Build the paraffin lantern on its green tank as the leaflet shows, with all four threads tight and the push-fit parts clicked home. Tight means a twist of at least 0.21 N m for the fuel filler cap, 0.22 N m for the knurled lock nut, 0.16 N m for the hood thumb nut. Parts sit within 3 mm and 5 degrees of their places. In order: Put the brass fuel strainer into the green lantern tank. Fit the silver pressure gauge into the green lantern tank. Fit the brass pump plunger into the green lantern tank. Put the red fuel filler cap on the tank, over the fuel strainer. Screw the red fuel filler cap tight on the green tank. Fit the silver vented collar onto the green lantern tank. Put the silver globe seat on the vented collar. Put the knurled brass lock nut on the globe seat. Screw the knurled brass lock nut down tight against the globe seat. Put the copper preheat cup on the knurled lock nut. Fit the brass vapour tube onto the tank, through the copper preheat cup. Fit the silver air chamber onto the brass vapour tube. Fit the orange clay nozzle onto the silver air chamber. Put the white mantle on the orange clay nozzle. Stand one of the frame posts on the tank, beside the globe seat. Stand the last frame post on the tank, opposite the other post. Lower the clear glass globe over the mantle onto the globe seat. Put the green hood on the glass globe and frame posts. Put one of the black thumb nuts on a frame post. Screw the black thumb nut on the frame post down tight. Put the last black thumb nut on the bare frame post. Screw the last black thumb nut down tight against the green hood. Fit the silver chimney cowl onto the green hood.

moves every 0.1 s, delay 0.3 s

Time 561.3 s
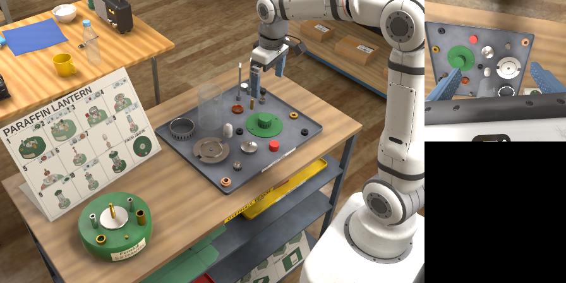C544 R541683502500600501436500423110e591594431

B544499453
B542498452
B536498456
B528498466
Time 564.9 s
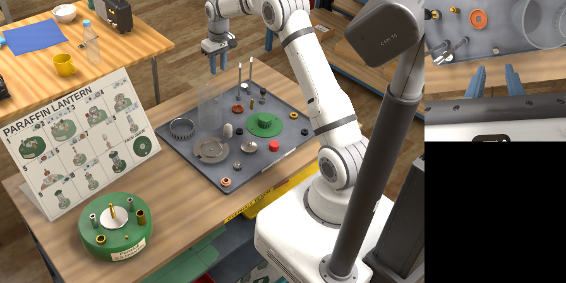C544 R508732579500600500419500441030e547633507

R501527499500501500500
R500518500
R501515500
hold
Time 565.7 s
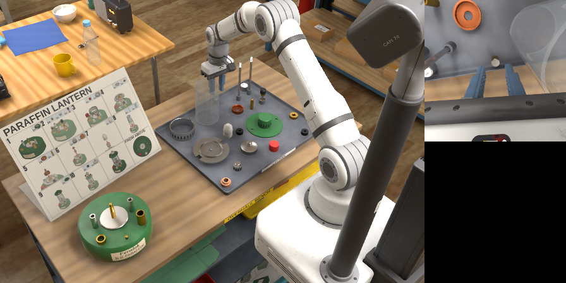C544 R508750580497600498419497442030e545641512

R501478501502500496500
R500467500499501496500
R500474500493502494500
R500490500488504491500
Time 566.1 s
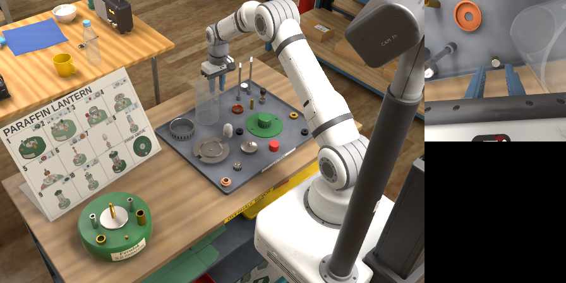C544 R508748580499600498419498442030e545639510

R500503500485505490500
R501509499486505490500
R501520499491503494500
R500529500496502497500
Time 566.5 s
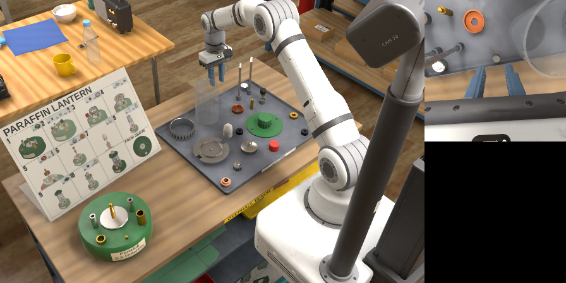C544 R508740580509599486416500445030e542646514

R500527500
R500519500500500500500
R500509500
hold
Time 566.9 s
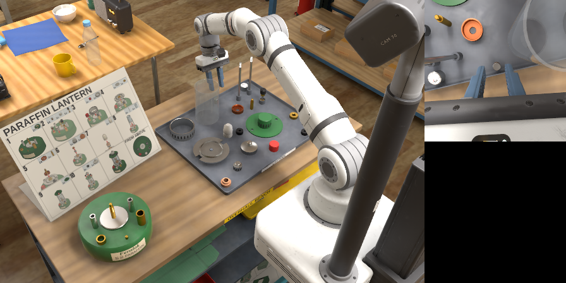C544 R508750579515595475414500449030e540658518

hold
R501500500
R501501499
R501504498
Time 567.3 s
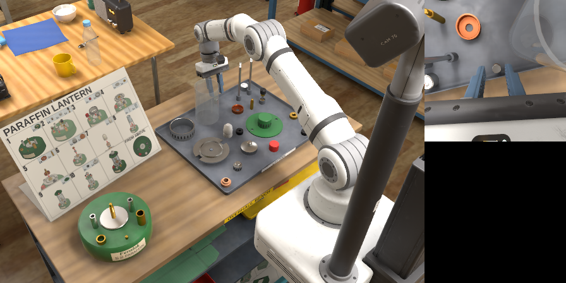C544 R508753579515596475414500449030e540659519

R500507496
R500510497
R500510499
R500509500
R500507500
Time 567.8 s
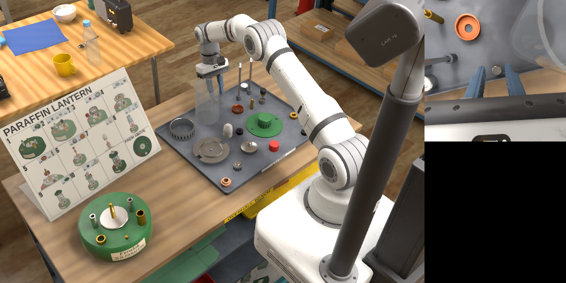C544 R508755578515596475414500449030e539660519

hold
hold
R501500500500500500494
hold
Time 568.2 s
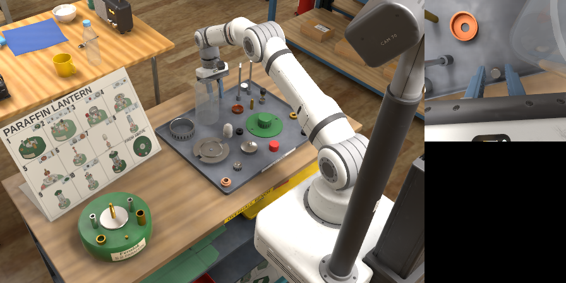C544 R508758578515596475414500449030e539662519

R500500500
R500499500500500500494
hold
R500500500500500500494
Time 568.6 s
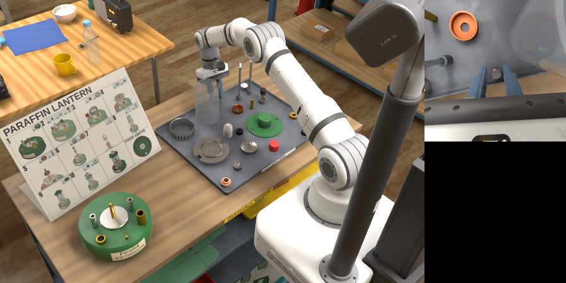C544 R508759578515596475414500449024e539662519

R500500500
R500500500500500500494
hold
hold
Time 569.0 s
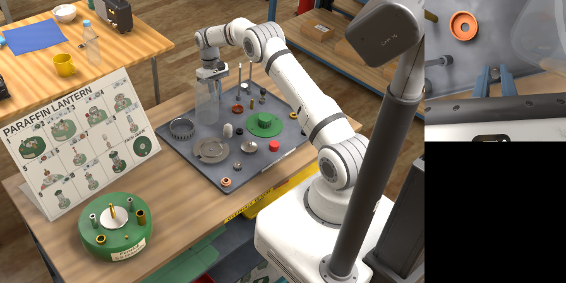C544 R508758579515596475414500449015e539662519

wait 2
R500490499
R500478499
R500464500
R500457500
R500450500
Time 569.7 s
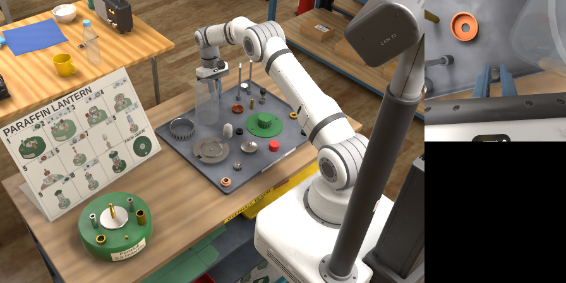C544 R508754578515596475414500449015e540659519

R500446499
R499444496
R496446491
R490453479
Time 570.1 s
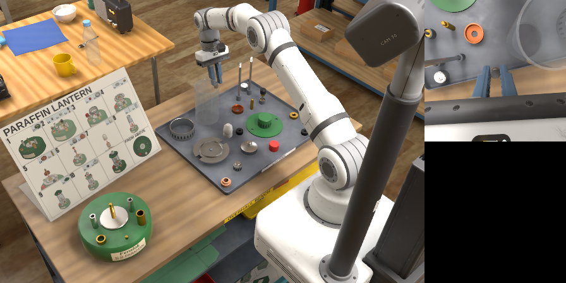C544 R508731578515596475414500449015e541649515

R485462467
R480476457
R478489452
R476499449
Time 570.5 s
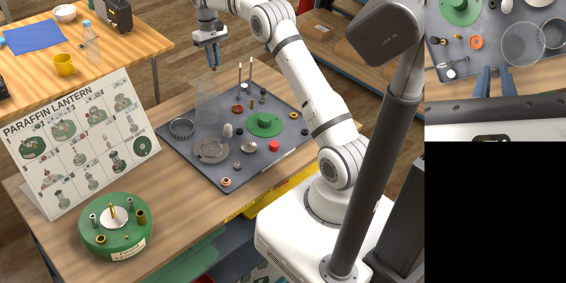C544 R504713568515596475414501449015e542636507

R476502449
R476502449
R477502449
R477502449
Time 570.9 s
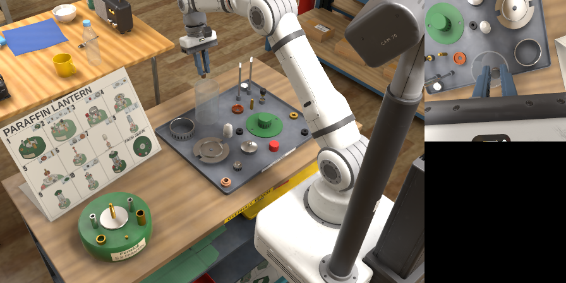C544 R493713547515596475414501449015e539625495

R477502449
R476502449
R476503449
R476503449
